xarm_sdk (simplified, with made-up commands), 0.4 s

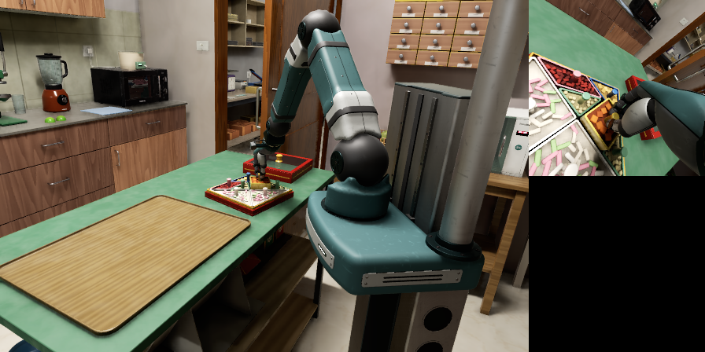R 193 -549 72, -3 1 -100, 25 -97 -2, 5, tips 16 38 124, 22 61 126, 5 55 124. Base. Camera 354 680 519, -13 -93 -34, -99 12 4
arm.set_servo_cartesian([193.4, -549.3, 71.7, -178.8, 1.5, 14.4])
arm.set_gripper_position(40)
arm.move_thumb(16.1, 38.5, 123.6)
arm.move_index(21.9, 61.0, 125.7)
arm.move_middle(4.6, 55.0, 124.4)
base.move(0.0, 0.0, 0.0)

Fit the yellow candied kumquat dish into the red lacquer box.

arm.set_servo_cartesian([193.9, -549.6, 57.6, -178.9, 1.5, 14.3])
arm.set_gripper_position(0)
arm.move_thumb(17.2, 47.5, 120.6)
arm.move_index(21.1, 53.0, 123.1)
arm.move_middle(3.9, 52.8, 123.0)
